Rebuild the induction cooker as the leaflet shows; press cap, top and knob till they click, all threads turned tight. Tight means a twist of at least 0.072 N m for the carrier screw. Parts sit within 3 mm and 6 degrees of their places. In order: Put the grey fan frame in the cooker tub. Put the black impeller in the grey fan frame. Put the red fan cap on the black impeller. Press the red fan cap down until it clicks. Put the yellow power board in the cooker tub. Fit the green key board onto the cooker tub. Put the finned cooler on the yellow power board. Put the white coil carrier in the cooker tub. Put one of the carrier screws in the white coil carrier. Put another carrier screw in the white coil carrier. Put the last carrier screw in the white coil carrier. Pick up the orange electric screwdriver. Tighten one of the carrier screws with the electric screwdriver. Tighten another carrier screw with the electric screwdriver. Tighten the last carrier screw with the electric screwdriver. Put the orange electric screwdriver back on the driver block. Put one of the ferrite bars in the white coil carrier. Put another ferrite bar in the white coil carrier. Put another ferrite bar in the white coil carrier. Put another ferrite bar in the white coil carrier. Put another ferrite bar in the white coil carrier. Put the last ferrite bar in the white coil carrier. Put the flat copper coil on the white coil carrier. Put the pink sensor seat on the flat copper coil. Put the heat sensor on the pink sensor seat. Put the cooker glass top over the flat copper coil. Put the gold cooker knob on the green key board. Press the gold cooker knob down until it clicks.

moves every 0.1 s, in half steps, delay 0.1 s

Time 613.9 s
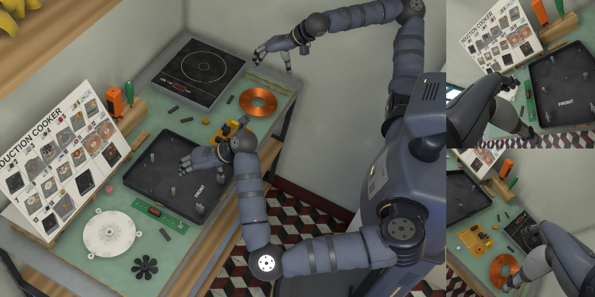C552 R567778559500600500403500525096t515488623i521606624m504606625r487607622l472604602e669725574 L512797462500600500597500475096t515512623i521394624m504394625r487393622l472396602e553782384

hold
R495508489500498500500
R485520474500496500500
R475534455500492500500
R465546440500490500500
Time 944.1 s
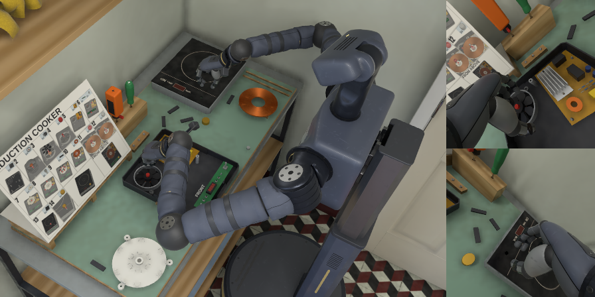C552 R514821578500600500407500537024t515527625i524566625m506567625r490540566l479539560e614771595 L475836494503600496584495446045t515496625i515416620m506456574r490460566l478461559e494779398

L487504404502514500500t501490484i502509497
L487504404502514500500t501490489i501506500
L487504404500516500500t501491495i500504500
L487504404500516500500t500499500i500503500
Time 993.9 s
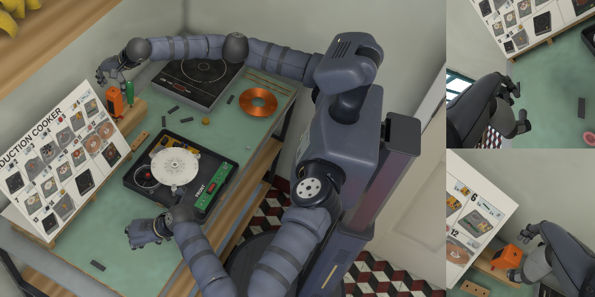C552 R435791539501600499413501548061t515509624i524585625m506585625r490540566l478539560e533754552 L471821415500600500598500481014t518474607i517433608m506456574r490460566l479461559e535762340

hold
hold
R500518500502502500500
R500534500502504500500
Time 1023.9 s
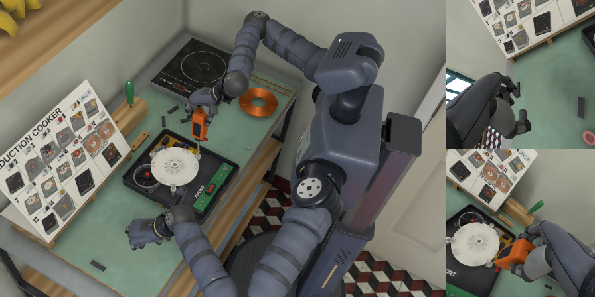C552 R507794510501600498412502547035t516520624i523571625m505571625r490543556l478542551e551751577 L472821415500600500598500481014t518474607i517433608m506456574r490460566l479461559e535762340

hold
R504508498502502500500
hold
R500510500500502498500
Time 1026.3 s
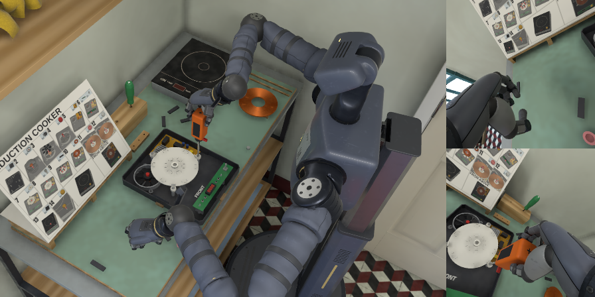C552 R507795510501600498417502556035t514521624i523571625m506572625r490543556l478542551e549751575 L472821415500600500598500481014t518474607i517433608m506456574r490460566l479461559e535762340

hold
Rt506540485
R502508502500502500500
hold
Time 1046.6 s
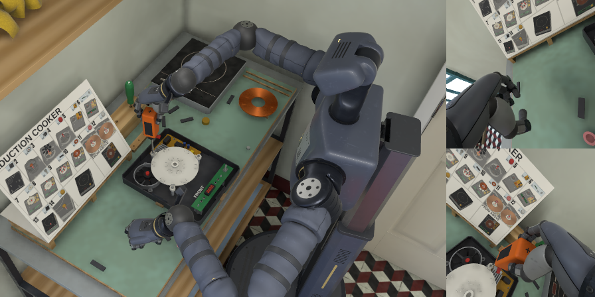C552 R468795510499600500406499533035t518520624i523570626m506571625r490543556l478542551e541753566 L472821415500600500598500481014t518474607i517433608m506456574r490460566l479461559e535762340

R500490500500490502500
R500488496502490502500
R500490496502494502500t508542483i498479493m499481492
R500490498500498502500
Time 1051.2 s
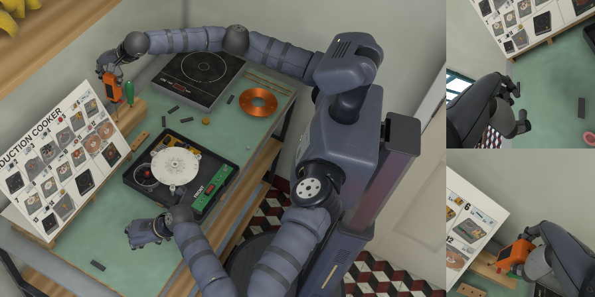C552 R434785539500600501414500550035t513520624i524570625m506572626r490543556l478542551e533746551 L471822415500600500598500481014t518474607i517433608m506456574r490460566l479461559e535762340

hold
hold
Rt506540485
R500496498
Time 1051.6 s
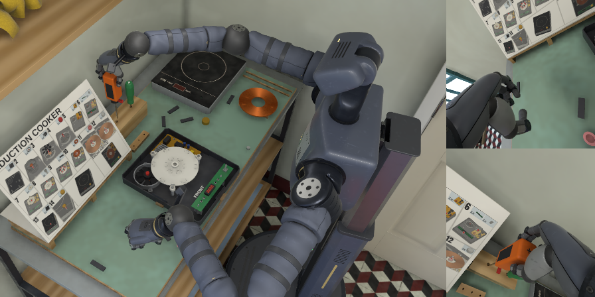C552 R434785539500600501413499550035t513520624i524570625m506572626r490543556l478542551e533746552 L471821415500600500598500481014t518474607i517433608m506456574r490460566l479461559e535762340

hold
hold
R502496500
hold
R500498500
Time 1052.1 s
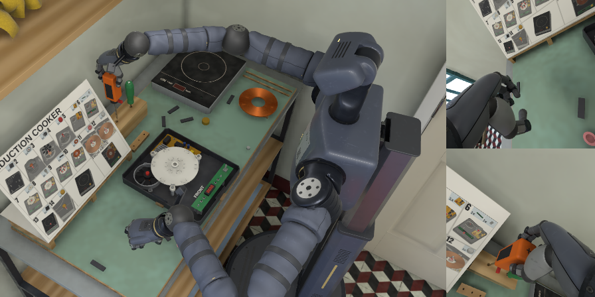C552 R434785539500600501413499550035t515520624i524570625m506572626r490543556l478542551e533746551 L471821415500600500598500481014t518474607i517433608m506456574r490460566l479461559e535762340

R498502500
R496506500
R498508500
R500510500
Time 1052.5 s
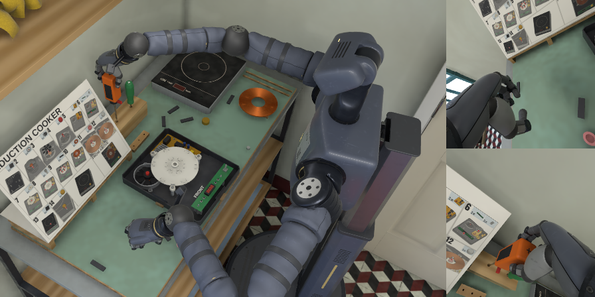C552 R434786539500600501413499550035t515520624i524570625m506572626r490543556l478542551e532746551 L472821415500600500598500481014t518474607i517433608m506456574r490460566l479461559e535762340

R502510500
R502510500
R502508500
R500508500
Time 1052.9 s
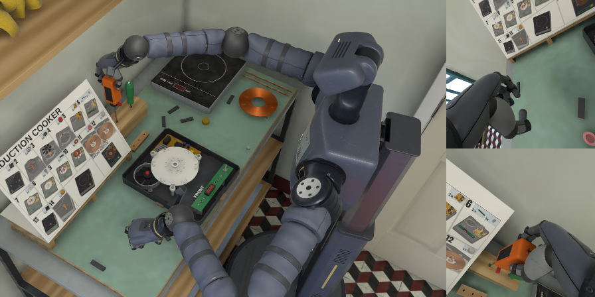C552 R434789539500600501413499550035t515520624i524570625m506572626r490543556l478542551e532748551 L472821415500600500598500481014t518474607i517433608m506456574r490460566l479461559e535762340

R500506500
hold
hold
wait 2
R502516500
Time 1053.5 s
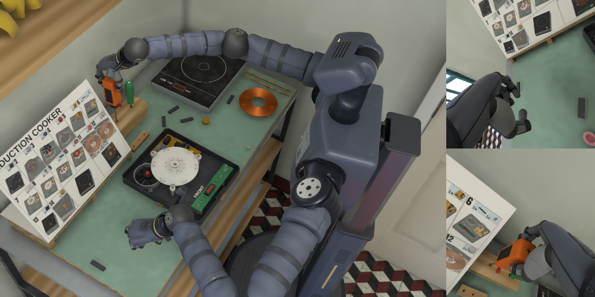C552 R434790539500600501413499550035t515520624i524570625m506572626r490543556l478542551e532749551 L472821415500600500598500481014t518474607i517433608m506456574r490460566l479461559e535762340

R502538500
R502552500
R500550500
R500540498
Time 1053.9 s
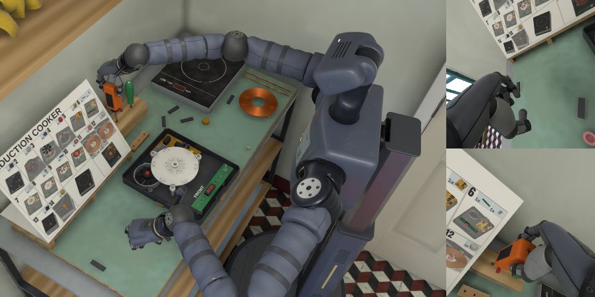C552 R434797539500600501413499550035t515520624i524570625m506572626r490543556l478542551e533752551 L472821415500600500598500481014t518474607i517433608m506456574r490460566l479461559e535762340

R500528498t504531491i498484496m499483494
Rt501511498i499495499m500494498
R502502500t500499500i500501500m500501500
Rt499498500i500502500m500502500
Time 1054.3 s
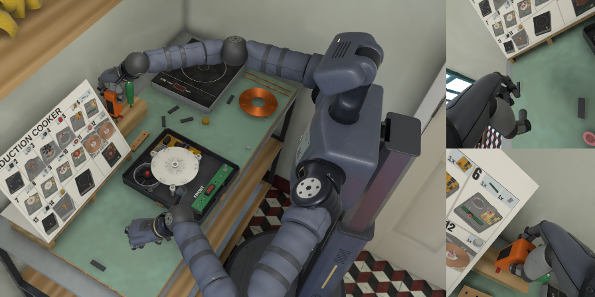C552 R433804539500600501413499550036t515520624i524570626m506572626r490543556l478542551e533756550 L471821415500600500598500481014t518474607i517433608m506456574r490460566l479461559e535762340

Rt500498500i500503500m500503500
Rt500497500i500504500m500504500
Rt500492500i500509500m500509500r500498504l501498502
R500500500t500495500i500507500m500506500l501498505
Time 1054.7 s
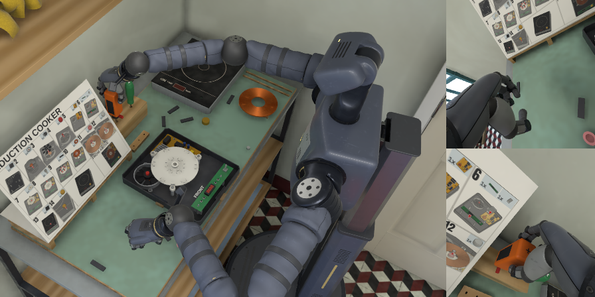C552 R434804539500600501413499550043t515516625i523574626m506576626r490543556l478542551e533756550 L472821415500600500598500481014t518474607i517433608m506456574r490460566l479461559e535762340

Rt500498500m500503499r500498507l500499504
Rt500501500r500500504l500499503
R500498500r500500502l500500502
R500486500t500501500r500500502
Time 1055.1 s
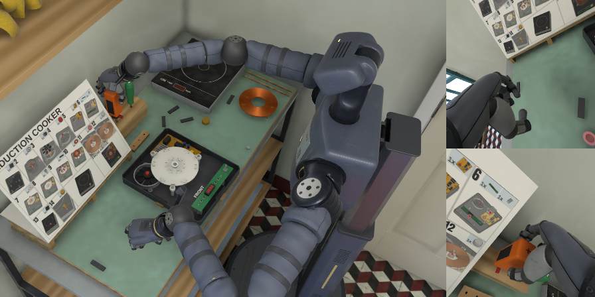C552 R434804539500600501413499550054t515512625i523581626m506581625r490541562l478540556e533756550 L472821415500600500598500481014t518474607i517433608m506456574r490460566l479461559e535762340

R500472500r500499503l500500502
R500458500r500500502e498470502
R502452500r500500502l500500502e498470502
R502456500e496476500
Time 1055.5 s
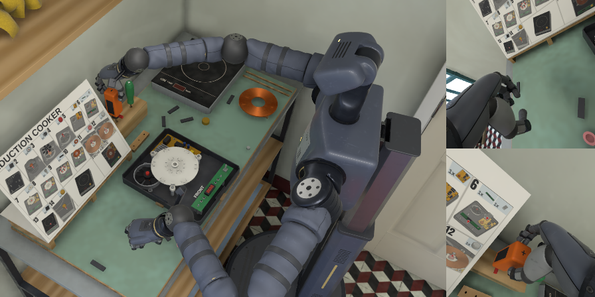C552 R433799539500600501413499550053t515512625i523581626m506581625r490540565l478539558e533753550 L472821415500600500598500481014t518474607i517433608m506456574r490460566l479461559e535762340

R502470500l501500501
R500484500
hold
hold
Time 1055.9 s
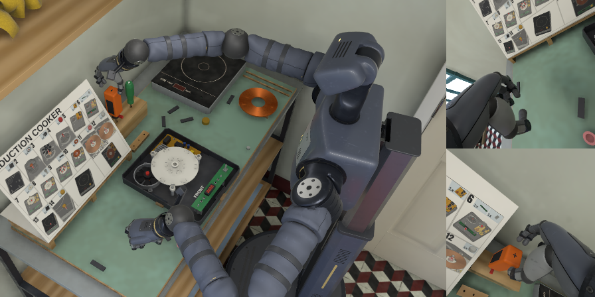C552 R434792539500600501413499550053t515512625i523581626m506581625r490540566l479539559e532749551 L472821415500600500598500481014t518474607i517433608m506456574r490460566l479461559e535762340

hold
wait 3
R500502502
hold
hold
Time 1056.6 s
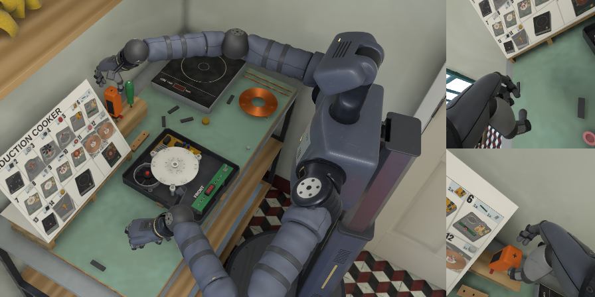C552 R434792539500600501413499550053t515512625i523581626m506581625r490540566l479539559e532749551 L472821415500600500598500481014t518474607i517433608m506456574r490460566l479461559e535762340

hold
Ri500501500m500499500
Rt500494501i498507501m499490497
Rt500486501i495516501m499471480
Rt500480499i494520499m500466461
Rt500482498i494515497m501477457
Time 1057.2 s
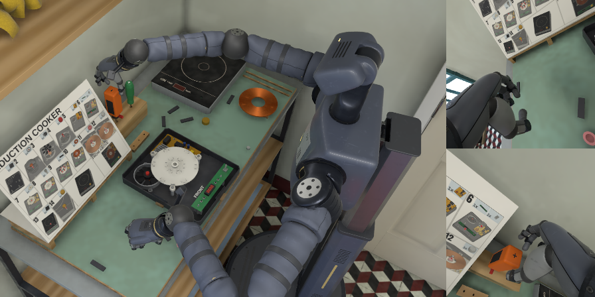C552 R433792539500600501413499550059t515502626i520594627m505558612r490540566l479539559e532749551 L472821415500600500598500481014t518474607i517433608m506456574r490460566l479461559e535762340

Ri496508497
hold
Rm500500496
Rm500500498
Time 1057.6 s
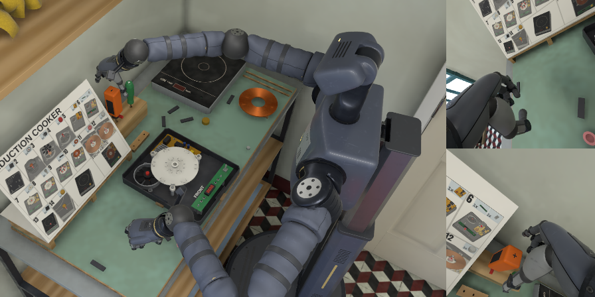C552 R433792539500600501413499550069t515488623i515602625m506544575r490540566l479539559e532749551 L472821415500600500598500481014t518474607i517433608m506456574r490460566l479461559e535762340

hold
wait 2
R521500492t500508501i500492500
R544504483t500511501i500488500
R563506479t500513501i500489499
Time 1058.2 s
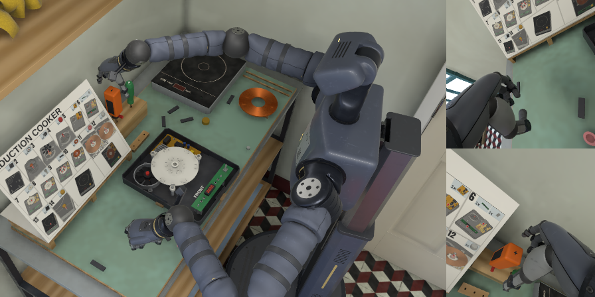C552 R436792538500600501413499550062t515493624i515597626m506544574r490540566l479539559e533749552 L471821415500600500598500481014t518474607i517433608m506456574r490460566l479461559e535762340

R569506478t500511496i500489488
R571510480500498498500t500512489i501488482
R570518484500494498500t501512483i501490485e536506551
R567528494498490498500t501510486i501490493
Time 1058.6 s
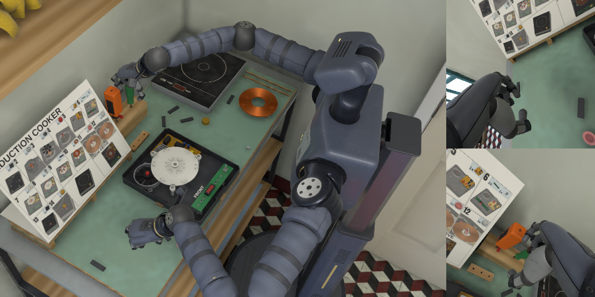C552 R449794534499600502413499550039t515508620i515580614m506544574r490540566l479539559e540752564 L472821415500600500598500481014t518474607i517433608m506456574r490460566l479461559e535762340

R564538507498484498500t501512492i501490499
R552548522498478498500t501511497i502488500
R538554533498474498500t501511499i501495500
R530558538498472500500t501507500i501495500
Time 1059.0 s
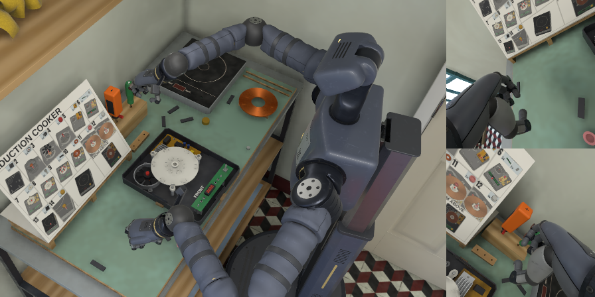C552 R463803536500600501407499537015t517524606i518566608m506544574r490540566l479539559e549755575 L472821415500600500598500481014t518474607i517433608m506456574r490460566l479461559e535762340

R525558541500472500500t500505500i500497500
R523558543500472500500t500499500i500498499e546514534
R523558543498470500500t500503498i501491497m500500498r500500498l500500498
R523558543498470500500t500501500i500499500m500500501r499500500l500499500
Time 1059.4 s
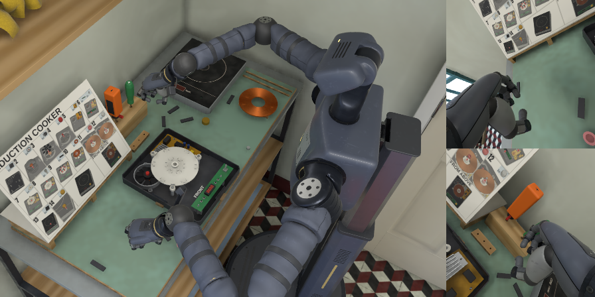C552 R468815545500600501401500517009t517529606i518563607m506544574r490540566l479539559e559760583 L472821415500600500598500481014t518474607i517433608m506456574r490460566l479461559e535762340

R523558543500472500500t501506498i501495498m500500499r500500499l500500499
R522558539500474500500t500500501i499504502m500500501r500500501l500500501
R520558537500476500500
R515552526498482500500
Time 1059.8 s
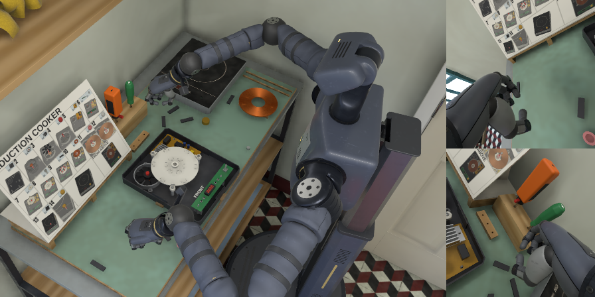C552 R473828554500600501400500497004t518533605i518560607m506543574r490540566l479539559e568764588 L472821415500600500598500481014t518474607i517433608m506456574r490460566l479461559e535762340

R508544515498490500500
R505538507500496500500
R502536504
R502538502500498500500
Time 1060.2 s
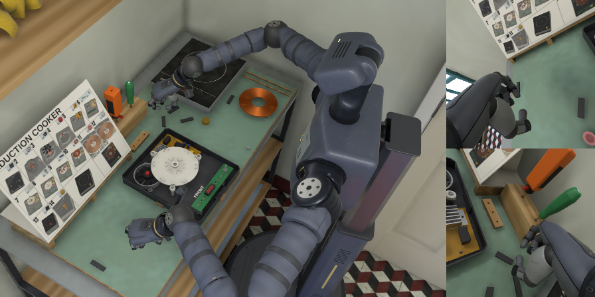C552 R474837557500600500401500490006t517531606i518562608m506543574r490540566l479539559e570767588 L472821415500600500598500481014t518474607i517433608m506456574r490460566l479461559e535762340

R500538500
R500538498
R500536500e495510493
R500534500e495510493
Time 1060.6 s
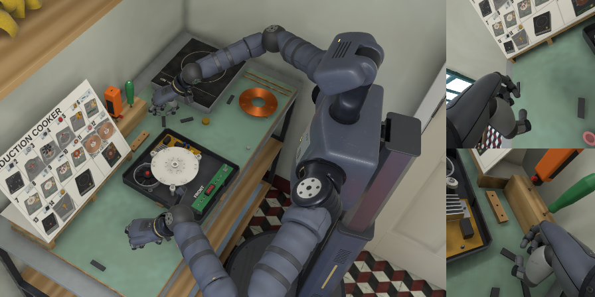C552 R474845557500600500401500489006t517531606i518562608m506543574r490540566l479539559e570771587 L472821415500600500598500481014t518474607i517433608m506456574r490460566l479461559e535762340

R500530500e495512493
R502520500e498508496
R500506502
hold
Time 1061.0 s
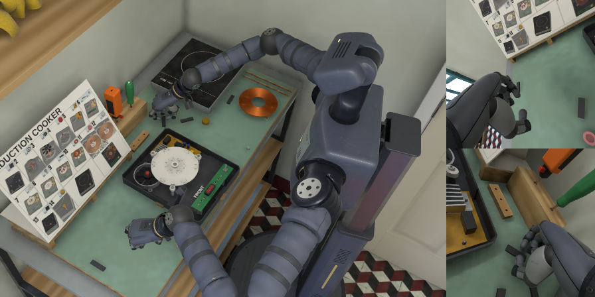C552 R475851557500600500401500489006t517531606i518562608m506543574r490540566l479539559e569773585 L472821415500600500598500481014t518474607i517433608m506456574r490460566l479461559e535762340

hold
R500506498
R500514498
R500518498500502502500
R502518500
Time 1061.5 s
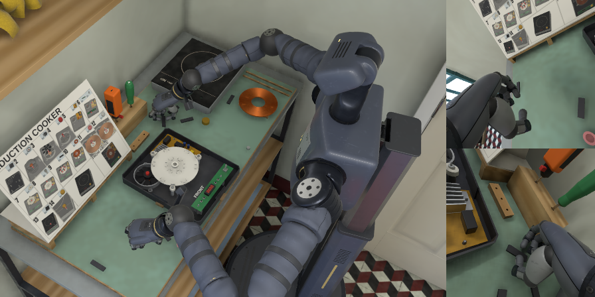C552 R474852557500600500401500489006t517531606i518562608m506543574r490540566l479539559e568774585 L472821415500600500598500481014t518474607i517433608m506456574r490460566l479461559e535762340

hold
R500502500
Rt500504500i500496500
Rt500505500i501495500
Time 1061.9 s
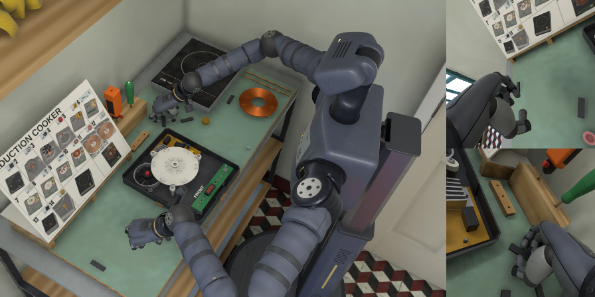C552 R475854557499600500401499490006t517531606i518562608m506543574r490540566l479539559e569775585 L472821415500600500598500481014t518474607i517433608m506456574r490460566l479461559e535762340

Ri501495500
Rt500499500i500499500
Rt500501498i500497498m500500499r500500499l500500499
Rt501504497i501495497m500500497r500500497l501500497
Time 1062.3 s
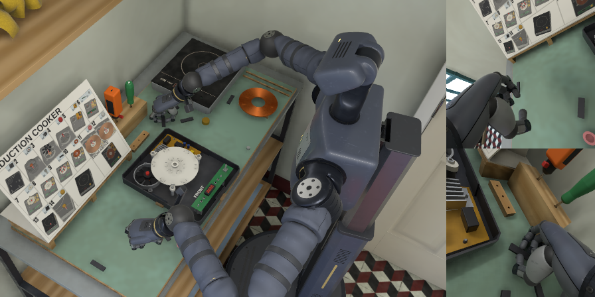C552 R474854557499600500401499490002t517534607i518560608m506543574r490540566l479539559e568775585 L472821415500600500598500481014t518474607i517433608m506456574r490460566l479461559e535762340

Rt501505497i501495497
Rt501506498i501494498m500500497r500500497l501501497
Rm500500497r500500497
Rm500500497r500500497l500500498
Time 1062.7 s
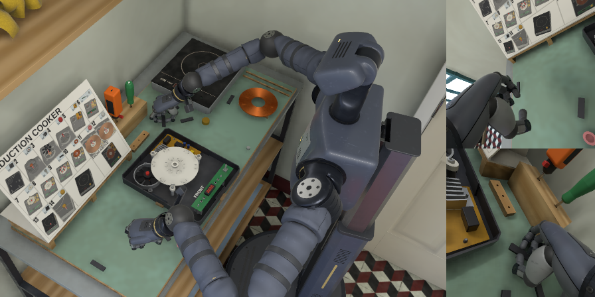C552 R475854557499600500401499490002t518534606i518559608m506544570r490540563l479540556e569775585 L472821415500600500598500481014t518474607i517433608m506456574r490460566l479461559e535762340

Ri501494497m500500497r500500497l500500498
R500498500
R500478498m500500497r500501497l500501498
R500454496
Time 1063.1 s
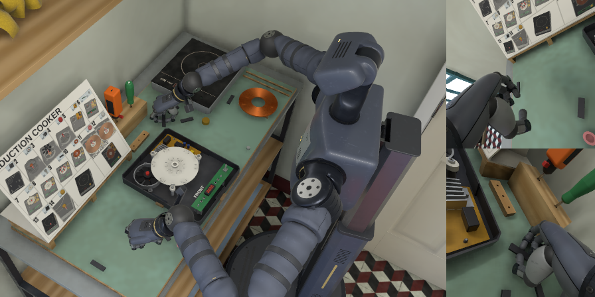C552 R475854557500600500401500490002t518534606i518559608m506544567r490540559l479540554e569775585 L472821415500600500598500481014t518474607i517433608m506456574r490460566l479461559e535762340

R502432484502496500500m500500497l500501498
R506426468502492500500m500501498r500501498
R509434441504486500500
R512454417506482501500e486482498
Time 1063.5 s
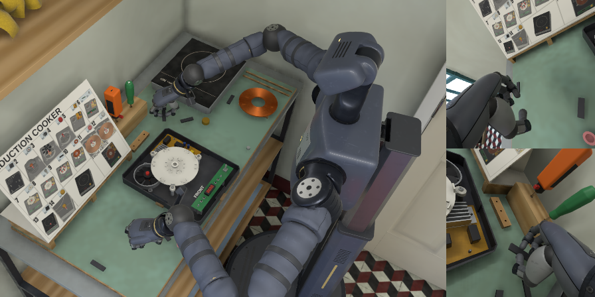C552 R475840552499600501401499486002t518534606i518559608m506544564r490541557l478541551e570770587 L472821415500600500598500481014t518474607i517433608m506456574r490460566l479461559e535762340

R514476401506480501500m500501499r499502499l500501500e471492487
R516490395506478501500e468502480
R518498393506476501500e467508476
R516498395506476501500
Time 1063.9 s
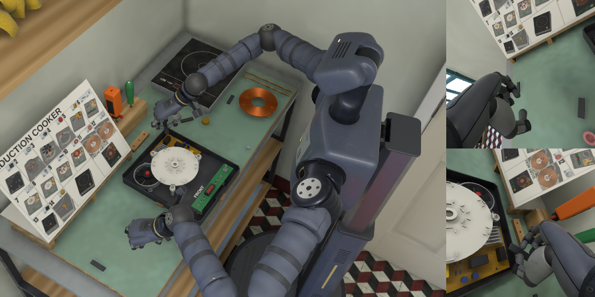C552 R479835531497600506404499470003t518534606i518559608m506545563r490543556l478542551e565769585 L472821415500600500598500481014t518474607i517433608m506456574r490460566l479461559e535762340

R516502401506478501500
R514508413504482500500
R509520443502488500500
R505528472
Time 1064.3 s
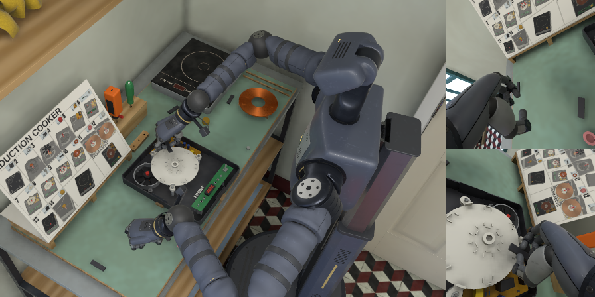C552 R482836511496599509410500457003t518534606i518559608m506545563r490543556l478542551e558772578 L472821415500600500598500481014t518474607i517433608m506456574r490460566l479461559e535762340

R503522494500498500500
hold
R500500502
hold
